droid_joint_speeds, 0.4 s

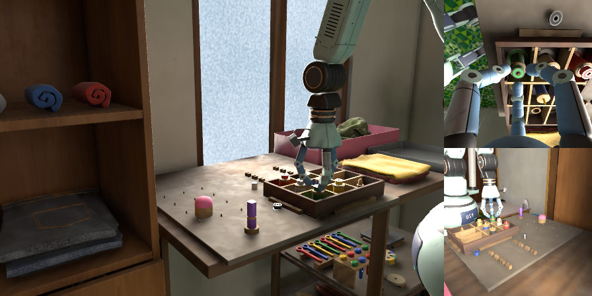R joints 13 16 138 6 18 31, 300 -75 85, 1 0 -100, 64 -77 1, 27, tips 0 -22 147, 19 11 146, -19 11 146. Torso joints 277. Base. Camera 1 731 366, 57 -79 -23, -81 -59 -2

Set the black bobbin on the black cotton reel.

[-0.18, -0.06, -0.25, -0.13, 0.30, -0.68, 0.80, 0.000, 0.000, 0.000, 0.000, 0.000, 0.000, 0.000, 0.000, 0.000, 0.000, 0.000, 0.000, 0.000]
